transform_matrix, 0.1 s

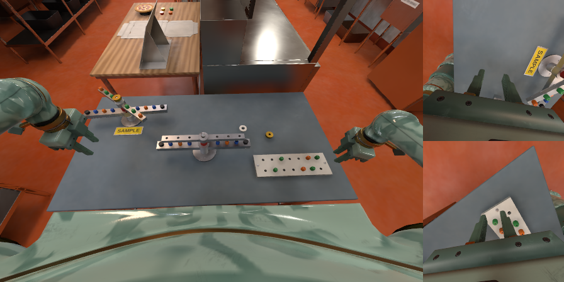R 338 -519 80, 0 -1 -100, -94 34 0, 30. L 350 395 188, 0 -2 -100, 100 1 0, 39. Base. Camera 102 -2 616, 51 -1 -86, -3 -100 0
right matrix: -0.342 -0.940 0.002 0.338 -0.940 0.342 -0.009 -0.519 0.008 -0.005 -1.000 0.080; gripper: 0.030
left matrix: -0.011 1.000 -0.001 0.350 1.000 0.011 -0.021 0.395 -0.021 -0.001 -1.000 0.188; gripper: 0.039
base: 0.000 0.000 0.000

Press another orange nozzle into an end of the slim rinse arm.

right matrix: -0.342 -0.940 0.002 0.338 -0.940 0.342 -0.010 -0.518 0.009 -0.005 -1.000 0.080
left matrix: -0.011 1.000 -0.001 0.350 1.000 0.011 -0.023 0.396 -0.023 -0.001 -1.000 0.188
base: -0.010 0.036 0.001
